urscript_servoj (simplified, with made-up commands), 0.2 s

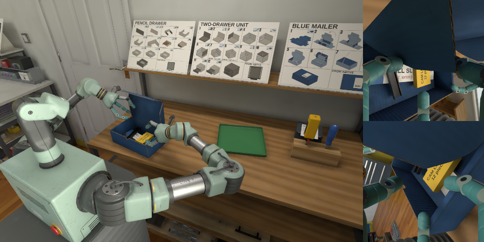R joints 81 45 -80 115 -87 39 -30, 480 1 111, 15 88 -45, -7 -44 -89, 62, tips 0 -39 147, 33 19 147, -34 20 147. L joints 71 53 -43 106 -109 91 -36, 539 188 167, 36 -66 -66, 36 -56 75, 62, tips 0 40 147, 31 -21 146, -34 -20 147. Torso joints 205. Base. Camera -189 -593 738, 72 44 -53, 50 -87 -4
right: servoj([1.4130, 0.7933, -1.3957, 2.0158, -1.5186, 0.6890, -0.5288])
right: rq_move(144)
right: set_thumb([0.000, -0.039, 0.147])
right: set_index([0.033, 0.019, 0.147])
right: set_middle([-0.034, 0.020, 0.147])
left: servoj([1.2333, 0.9168, -0.7428, 1.8490, -1.9108, 1.5797, -0.6317])
left: rq_move(144)
left: set_thumb([0.000, 0.040, 0.147])
left: set_index([0.031, -0.021, 0.146])
left: set_middle([-0.034, -0.020, 0.147])
set_torso([0.205])
set_base([0.000, 0.000, 0.0000])

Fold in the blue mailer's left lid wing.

right: servoj([1.4018, 0.7893, -1.4015, 2.0086, -1.5141, 0.6918, -0.5400])
right: rq_move(123)
right: set_index([0.037, 0.034, 0.147])
right: set_middle([-0.034, 0.030, 0.147])
left: servoj([1.2047, 1.0013, -0.7196, 1.9139, -1.9103, 1.5639, -0.6112])
left: rq_move(150)
left: set_thumb([0.000, 0.039, 0.146])
left: set_index([0.028, -0.016, 0.146])
